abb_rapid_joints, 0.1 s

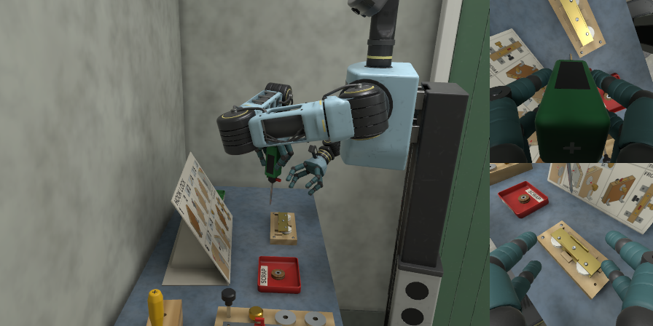R joints -63 49 18 122 118 -42 -9, 274 -231 156, 40 77 -49, 89 -46 0, 70, tips 18 -43 131, 19 43 131, -19 43 131, -19 -43 131. L joints 76 7 -84 107 -105 94 -99, 337 -81 285, 5 -8 -100, -96 28 -7, 35, tips 17 26 130, 19 -26 130, -19 -24 130, -19 23 130. Torso joints 841. Base. Camera 47 1083 706, 30 -89 -33, -95 -32 1
T_ROB_R: MoveAbsJ [-62.5,48.6,18.0,122.1,118.4,-41.6,-9.4], vmax, fine, tool0;
T_ROB_R: g_MoveTo 70.1;
T_ROB_R: Set_thumb [18.2,-43.2,131.1];
T_ROB_R: Set_index [18.6,43.1,131.0];
T_ROB_R: Set_middle [-18.6,42.8,131.1];
T_ROB_R: Set_ring [-18.6,-43.4,131.0];
T_ROB_L: MoveAbsJ [76.4,7.0,-83.7,106.7,-105.4,93.9,-98.7], vmax, fine, tool0;
T_ROB_L: g_MoveTo 35.2;
T_ROB_L: Set_thumb [17.4,25.7,130.1];
T_ROB_L: Set_index [18.6,-25.7,130.1];
T_ROB_L: Set_middle [-18.6,-24.2,130.1];
T_ROB_L: Set_ring [-18.6,23.4,129.6];
Set_torso [841.2];
Set_base [0.0,0.0,0.0];

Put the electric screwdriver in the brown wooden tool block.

T_ROB_R: MoveAbsJ [-62.6,48.5,18.1,122.0,118.5,-41.7,-9.6], vmax, fine, tool0;
T_ROB_R: g_MoveTo 69.9;
T_ROB_R: Set_thumb [18.3,-42.6,130.9];
T_ROB_R: Set_index [18.6,42.9,131.4];
T_ROB_L: MoveAbsJ [77.5,20.9,-79.9,118.9,-104.1,95.0,-96.3], vmax, fine, tool0;
T_ROB_L: g_MoveTo 20.1;
T_ROB_L: Set_thumb [17.2,2.0,121.7];
T_ROB_L: Set_index [25.6,12.4,110.1];
T_ROB_L: Set_middle [-11.6,9.8,114.1];
T_ROB_L: Set_ring [-11.6,-11.5,111.6];
Set_base [0.1,-0.2,0.0];
